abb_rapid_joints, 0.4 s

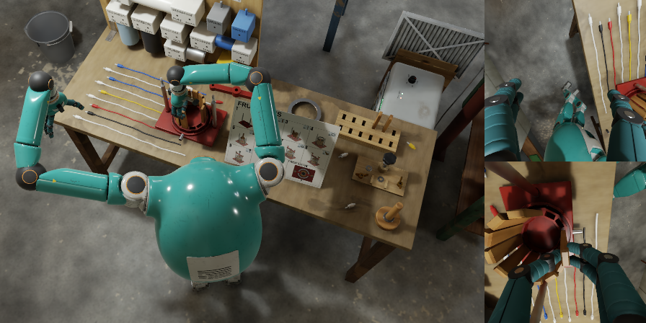R joints 126 33 -91 88 -63 80 109, 430 50 166, -4 1 -100, -85 52 4, 6, tips 0 -12 144, 12 10 146, -12 11 146. L joints 110 108 -67 98 -68 113 -30, 361 469 315, 1 0 -100, 64 -77 1, 126, tips 0 75 145, 12 -74 147, -12 -74 147. Torso joints 457. Base. Camera -593 0 1771, 43 -9 -90, -15 -99 3
T_ROB_R: MoveAbsJ [125.8,32.8,-90.7,88.1,-63.3,79.5,108.6], vmax, fine, tool0;
T_ROB_R: g_MoveTo 5.6;
T_ROB_R: Set_thumb [0.0,-12.0,144.3];
T_ROB_R: Set_index [11.5,10.4,146.3];
T_ROB_R: Set_middle [-11.5,11.1,146.0];
T_ROB_L: MoveAbsJ [109.8,107.8,-66.8,97.8,-68.1,113.2,-29.6], vmax, fine, tool0;
T_ROB_L: g_MoveTo 126.1;
T_ROB_L: Set_thumb [0.0,75.1,145.4];
T_ROB_L: Set_index [11.5,-74.0,146.6];
T_ROB_L: Set_middle [-11.5,-74.0,146.6];
Set_torso [457.4];
Set_base [0.0,0.0,0.0];

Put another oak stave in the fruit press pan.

T_ROB_R: MoveAbsJ [124.0,32.2,-91.9,89.4,-65.2,77.1,109.6], vmax, fine, tool0;
T_ROB_R: g_MoveTo 0.0;
T_ROB_R: Set_thumb [0.0,14.0,129.7];
T_ROB_R: Set_index [11.5,-11.5,135.4];
T_ROB_R: Set_middle [-11.5,-10.2,135.6];
